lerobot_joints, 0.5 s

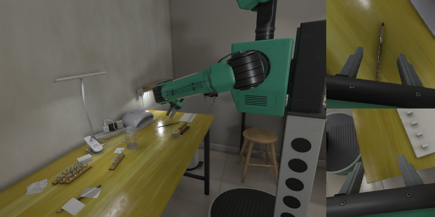R joints 47 81 -66 109 118 -62 -80, 452 -358 847, -4 64 -77, 100 6 0, 60. L joints 74 -2 -95 76 50 -107 132, 612 -44 825, 33 47 -82, 82 -58 -1, 60. Torso joints 602. Base. Camera -61 921 1234, 57 -77 -29, -81 -58 -7
{"right_j1.pos": 46.5, "right_j2.pos": 81.0, "right_j3.pos": -65.6, "right_j4.pos": 109.4, "right_j5.pos": 118.2, "right_j6.pos": -62.0, "right_j7.pos": -80.3, "right_grip.pos": 55, "left_j1.pos": 74.3, "left_j2.pos": -1.8, "left_j3.pos": -94.6, "left_j4.pos": 76.1, "left_j5.pos": 50.1, "left_j6.pos": -106.8, "left_j7.pos": 132.1, "left_grip.pos": 54, "t1.pos": 601.7, "forward.pos": 0.0, "left.pos": 0.0, "turn_left.pos": 0.0}

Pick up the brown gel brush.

{"right_j1.pos": 46.5, "right_j2.pos": 81.0, "right_j3.pos": -65.6, "right_j4.pos": 109.4, "right_j5.pos": 118.3, "right_j6.pos": -62.0, "right_j7.pos": -80.4, "right_grip.pos": 55, "left_j1.pos": 73.6, "left_j2.pos": -2.8, "left_j3.pos": -95.1, "left_j4.pos": 74.2, "left_j5.pos": 49.3, "left_j6.pos": -107.0, "left_j7.pos": 133.2, "left_grip.pos": 54, "t1.pos": 601.6, "forward.pos": 0.0, "left.pos": -0.2, "turn_left.pos": 0.0}
